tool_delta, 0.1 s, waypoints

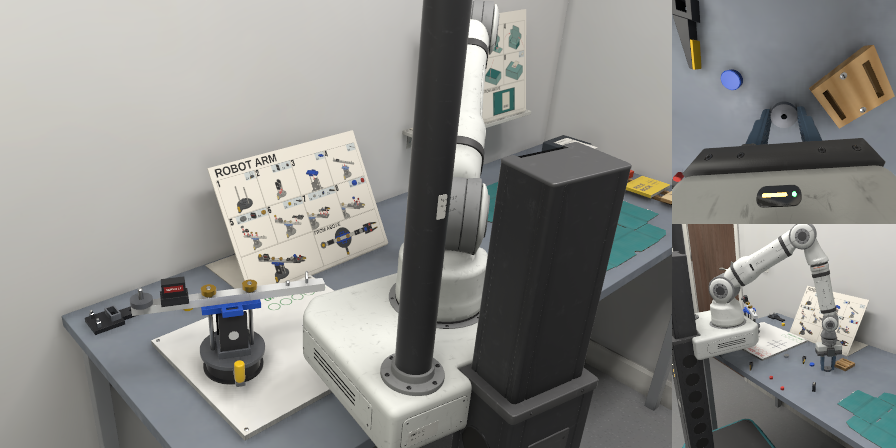R 278 812 1393, 0 100 0, -9 0 100, 37. Base. Camera 827, 1 45 89, 100 -2 0

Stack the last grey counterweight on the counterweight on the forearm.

R510495464500501500463 B500500500
